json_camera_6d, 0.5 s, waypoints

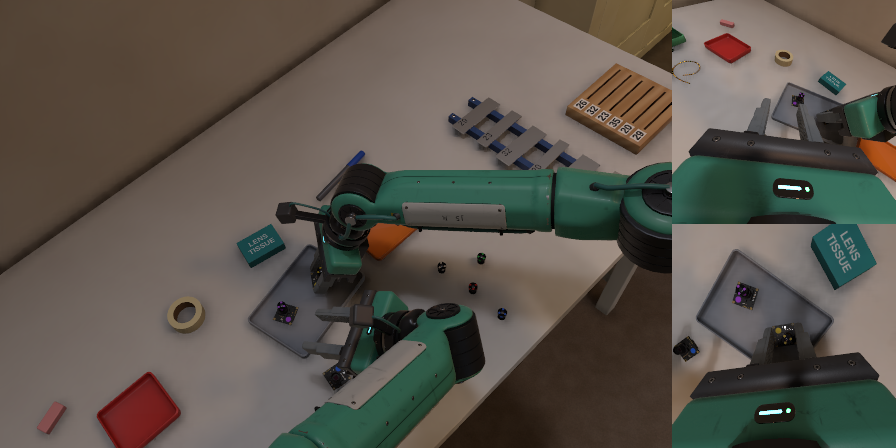R -27 86 980, -30 59 75, -16 -80 57, 31. L -23 150 837, -75 6 66, 34 -82 46, 40. Camera 870, -13 -55 -82
{"right": {"position": [-0.027, 0.086, 0.980], "rotation": [-0.942, -0.052, -0.333, -0.158, -0.803, 0.574], "gripper": 0.031}, "left": {"position": [-0.023, 0.150, 0.837], "rotation": [-0.563, -0.570, -0.599, 0.340, -0.820, 0.460], "gripper": 0.040}}

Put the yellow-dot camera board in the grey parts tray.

{"right": {"position": [-0.027, 0.086, 0.980], "rotation": [-0.944, -0.053, -0.327, -0.154, -0.802, 0.577], "gripper": 0.046}, "left": {"position": [-0.024, 0.151, 0.837], "rotation": [-0.564, -0.567, -0.600, 0.346, -0.822, 0.452], "gripper": 0.040}}
